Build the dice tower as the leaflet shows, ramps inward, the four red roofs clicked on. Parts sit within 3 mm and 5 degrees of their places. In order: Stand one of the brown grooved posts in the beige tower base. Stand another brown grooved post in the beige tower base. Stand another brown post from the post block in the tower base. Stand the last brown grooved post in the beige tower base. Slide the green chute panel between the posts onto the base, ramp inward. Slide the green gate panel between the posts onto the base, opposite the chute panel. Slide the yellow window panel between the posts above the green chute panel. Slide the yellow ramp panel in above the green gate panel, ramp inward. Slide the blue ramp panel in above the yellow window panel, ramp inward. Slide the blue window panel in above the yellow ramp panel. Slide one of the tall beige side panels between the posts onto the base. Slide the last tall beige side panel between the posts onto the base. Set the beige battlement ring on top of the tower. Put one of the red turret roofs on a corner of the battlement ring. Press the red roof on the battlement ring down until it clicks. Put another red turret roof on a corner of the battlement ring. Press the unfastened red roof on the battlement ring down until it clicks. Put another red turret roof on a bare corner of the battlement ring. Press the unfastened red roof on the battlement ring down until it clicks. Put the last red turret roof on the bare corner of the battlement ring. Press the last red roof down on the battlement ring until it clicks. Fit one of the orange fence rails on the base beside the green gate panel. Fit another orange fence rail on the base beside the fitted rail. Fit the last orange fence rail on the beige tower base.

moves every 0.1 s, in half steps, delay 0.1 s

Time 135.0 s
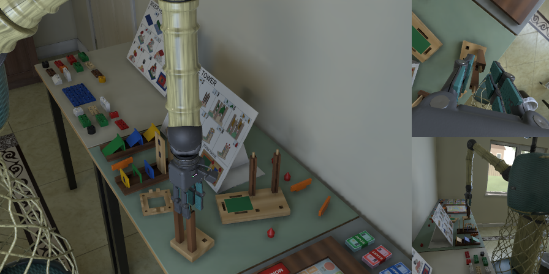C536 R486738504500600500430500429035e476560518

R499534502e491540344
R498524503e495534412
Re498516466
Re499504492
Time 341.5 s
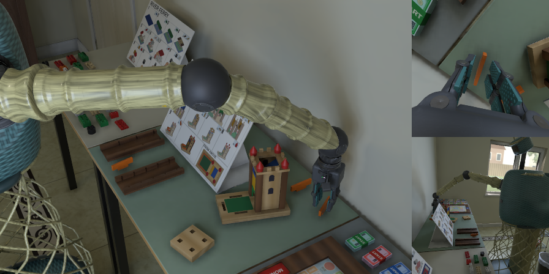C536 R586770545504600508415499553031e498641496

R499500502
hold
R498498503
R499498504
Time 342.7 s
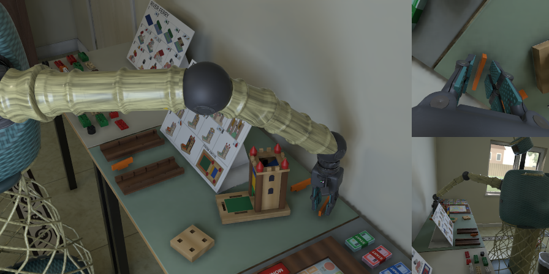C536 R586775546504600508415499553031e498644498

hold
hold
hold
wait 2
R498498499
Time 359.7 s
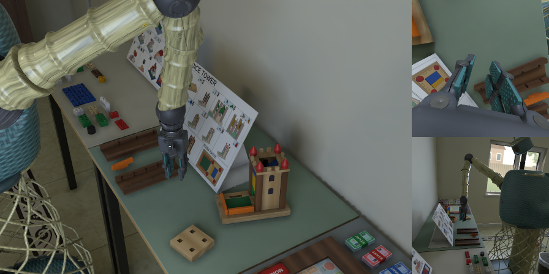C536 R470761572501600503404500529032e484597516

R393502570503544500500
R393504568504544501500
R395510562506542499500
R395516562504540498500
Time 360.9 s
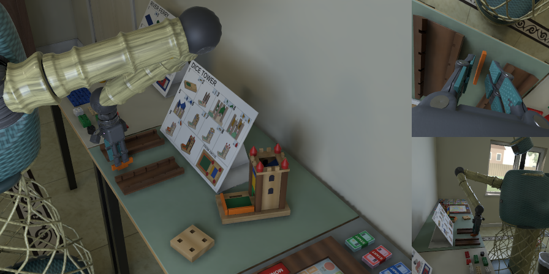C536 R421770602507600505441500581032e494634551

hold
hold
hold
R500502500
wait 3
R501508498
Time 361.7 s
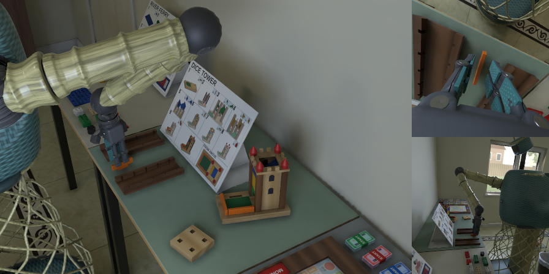C536 R421770602507600505441500581032e494634551

R500518497
R498526499500498500500
R498526499
R500516500
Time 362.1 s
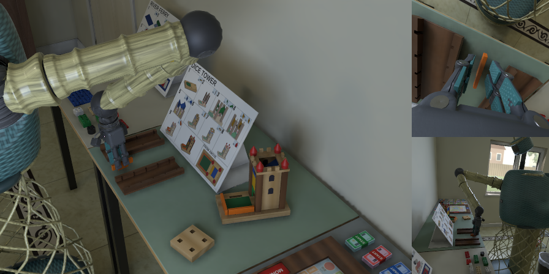C536 R421774601507600505441500580032e495638551

hold
hold
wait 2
R498500499500500500469
hold
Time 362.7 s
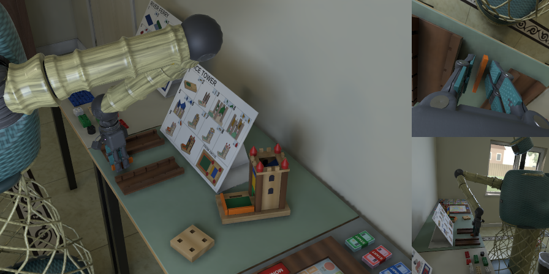C536 R422776601507600505440500580032e495640552

hold
hold
hold
hold
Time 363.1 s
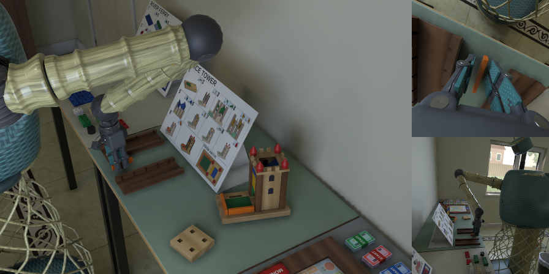C536 R421776601507600505440500580029e495640552

hold
hold
R500496500
R502474494500502500500
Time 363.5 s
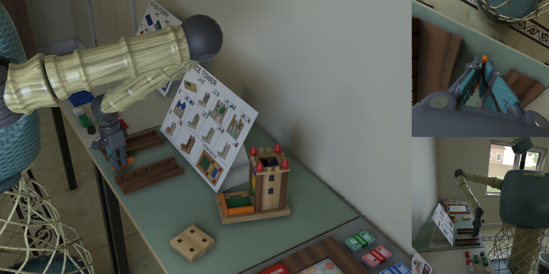C536 R421776601507600505440500580007e495640552

R507452483
R532440467500506500500
R561440451500510500500
R586448444500512500500
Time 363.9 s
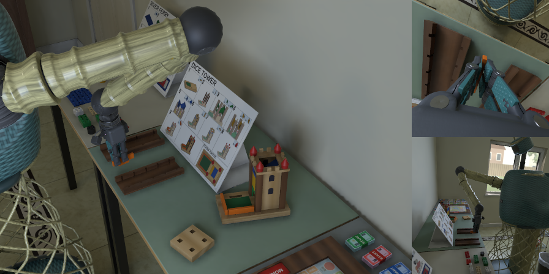C536 R425767597507600505442500582007e495630543

R597458442500514500500
R604466447498514499500e485446372
R607474450498516499500
R610480449498516499500
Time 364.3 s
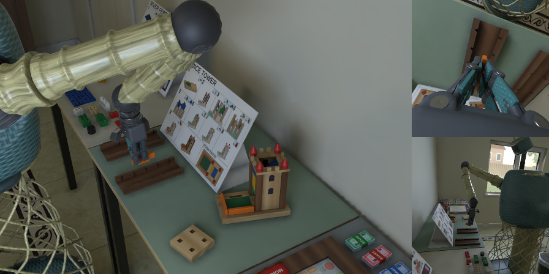C536 R442758586507600506449498586007e493616514

R611486450498516499500
R613490451498518499500e477484416
R613494454498518499500e480494423
R615498455498516499500e483500435
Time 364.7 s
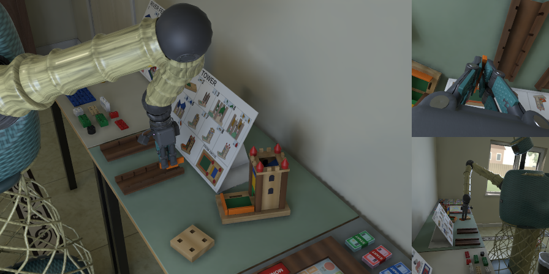C536 R469754574507600504462499593007e488610492

R615502455498516499500e486506448
R612510459498516499500e492514457
R613518461498514499500e498522469
R609530466498514499500e507530483
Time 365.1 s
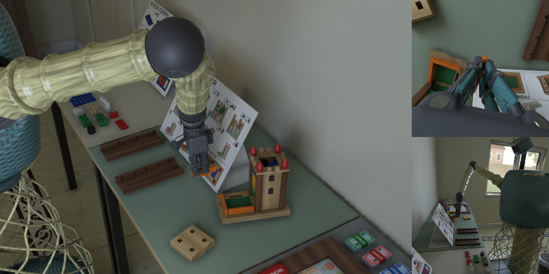C536 R495755564507600503474499596007e485612479

R597540472500512497500
R566546484500508497500
R535544496
R512526504500502497500
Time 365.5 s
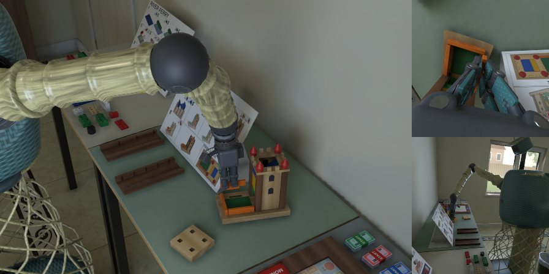C536 R515763558507600502482499598007e487619477

R500506503
hold
hold
hold
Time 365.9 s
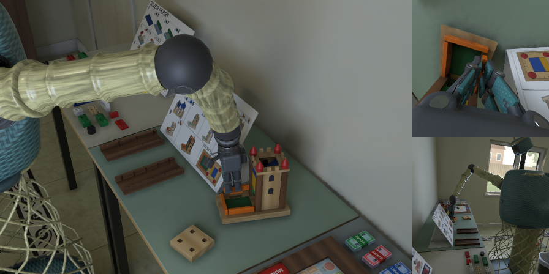C536 R517766558508600502483499599007e488620480

hold
hold
R498498503
hold
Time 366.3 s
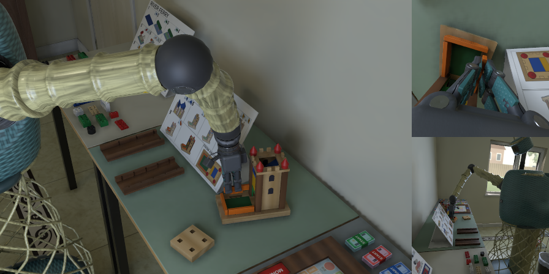C536 R517766558508600502483499599007e488620480

hold
hold
R500502500
R500506500
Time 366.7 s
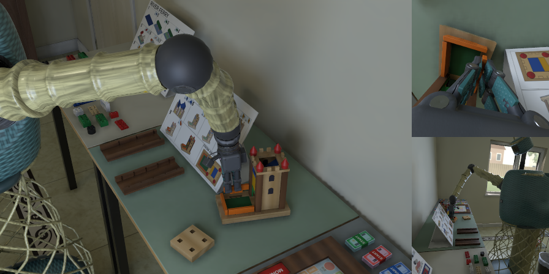C536 R517766559508600502483499599007e489620480

R499508502
R499510502
R497510500
R498508499502500501500e502512494
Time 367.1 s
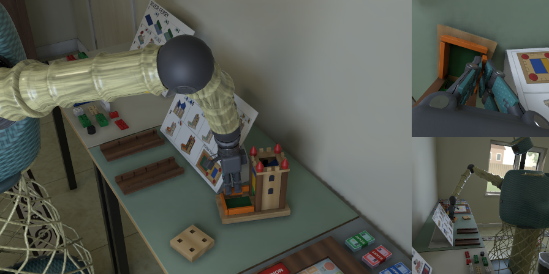C536 R517768559508600502483499599007e489621481

R500508500e502512494
R500508500e503510502
R499508502e504508505
R499508502
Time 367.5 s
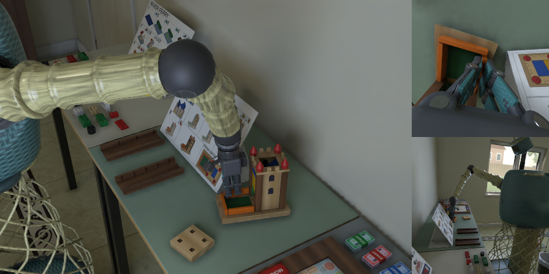C536 R517770559508600503483499599007e490623481

R500512500
R500516500
R500518500
R500502500
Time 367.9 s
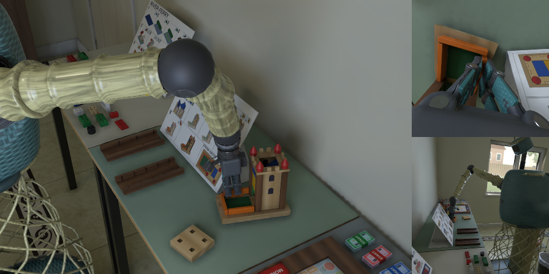C536 R517770559508600503483499599007e490623481

hold
hold
hold
hold
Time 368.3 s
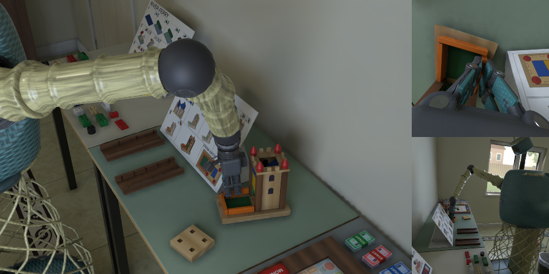C536 R517770559508600503483499599007e490623481

hold
R499484502
R499470502
R499476502
hold
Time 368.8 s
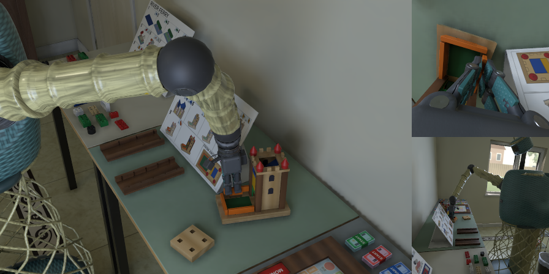C536 R517767559508600503483498599007e489621480

R500498500
hold
R500500500
R499502502
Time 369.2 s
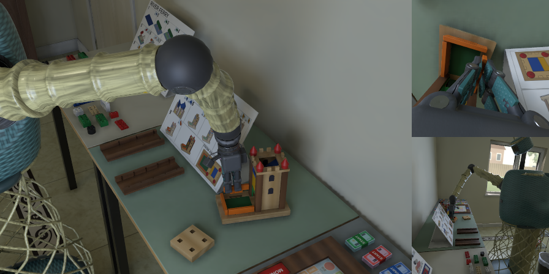C536 R517766559508600503483499599007e488620479

R499506502
R500510500
R500510500
R500510500
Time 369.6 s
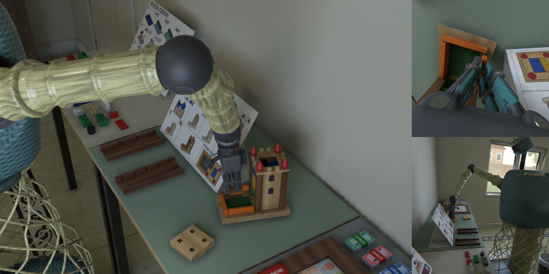C536 R517768559508600503483498599007e489621480

R497508500e503510500
R497508500500502500500
R500508500
R500508500
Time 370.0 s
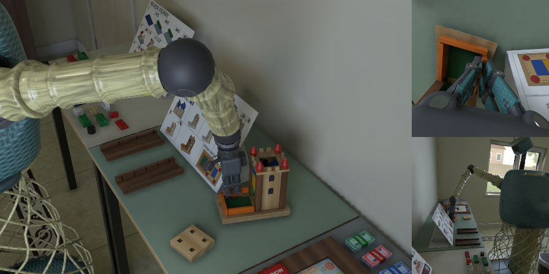C536 R517770559508600503484498599007e490622481

R500508500
R500512500
R500516500
hold
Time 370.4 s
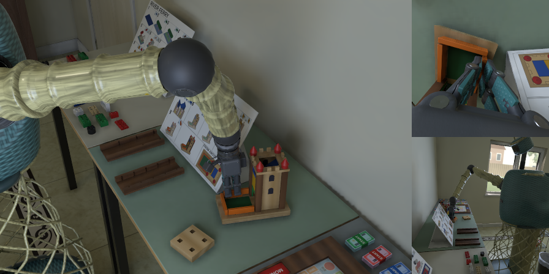C536 R517770559508600503484498599007e490623481

R502502501
hold
R502500501500500500500
hold
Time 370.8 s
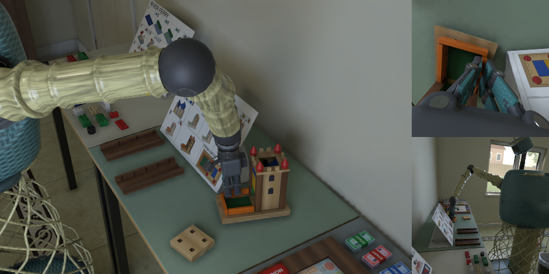C536 R517770558508600503484499599007e490623481

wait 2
R502502501
R502506501
R502510501
R502514501
